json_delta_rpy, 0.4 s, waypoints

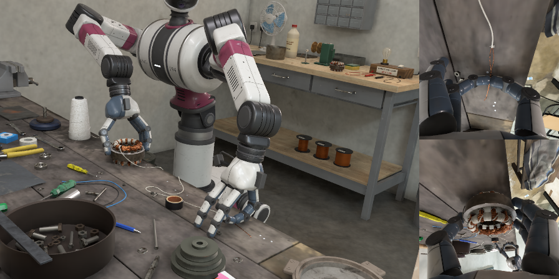R 525 255 888, 11 41 -91, -97 26 0, 90, tips 0 -53 145, 23 48 147, 0 54 146, -23 52 147. L 542 697 853, 19 -1 -98, -98 9 -19, 0, tips 0 9 129, 23 -78 145, 0 -5 131, -23 -79 145. Camera 1204 1275 1321, -67 -68 -31, -73 68 8

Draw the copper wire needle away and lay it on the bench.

{"right": {"position": {"x": 0.3, "y": 0.1, "z": 0.1}, "grip": 0.59, "thumb": {"thumb_x": 0.0, "thumb_y": 18.9, "thumb_z": -0.9}, "index": {"index_x": 0.0, "index_y": -9.7, "index_z": -0.1}, "middle": {"middle_x": 0.0, "middle_y": -10.9, "middle_z": 0.3}, "ring": {"ring_x": 0.0, "ring_y": -10.2, "ring_z": 0.8}}, "left": {"position": {"x": 0.1, "y": -0.1, "z": -0.1}, "grip": 0.15, "thumb": {"thumb_x": 0.0, "thumb_y": 9.6, "thumb_z": 0.5}, "index": {"index_x": 0.0, "index_y": -20.8, "index_z": -12.6}, "middle": {"middle_x": 0.0, "middle_y": -12.4, "middle_z": 0.1}, "ring": {"ring_x": 0.0, "ring_y": -17.0, "ring_z": -9.6}}}
